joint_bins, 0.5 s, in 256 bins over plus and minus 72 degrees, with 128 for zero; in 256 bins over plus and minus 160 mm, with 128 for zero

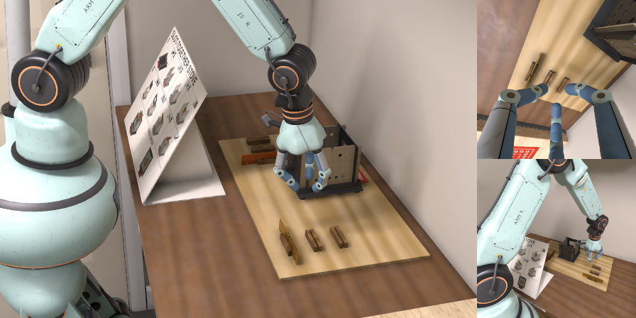R joints 30 26 110 14 31 -37, 438 -240 962, 17 -1 -98, 98 -8 18, 33, tips 0 -24 147, 21 12 146, -21 12 147. Torso joints 302. Base. Camera -74 -1288 1697, 28 81 -51, 95 -32 1

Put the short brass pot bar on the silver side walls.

141 146 113 132 149 113 59 128 128 128 128 128 128 128 128 128 128 128 128 128
